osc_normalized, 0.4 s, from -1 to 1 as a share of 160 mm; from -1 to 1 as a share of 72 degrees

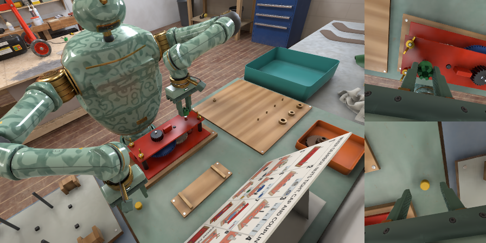R 535 -229 38, 0 0 -100, -1 -100 0, 59. L 408 94 132, 0 0 -100, 0 -100 0, 29. Base. Camera 878 -236 585, -63 41 -66, 63 77 -12

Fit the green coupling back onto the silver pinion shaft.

[-0.006, 0.005, -0.036, 0.000, 0.000, 0.007, 0.28, -0.003, -0.002, -0.036, 0.000, 0.000, 0.000, 0.64, 0.000, 0.000, 0.000]
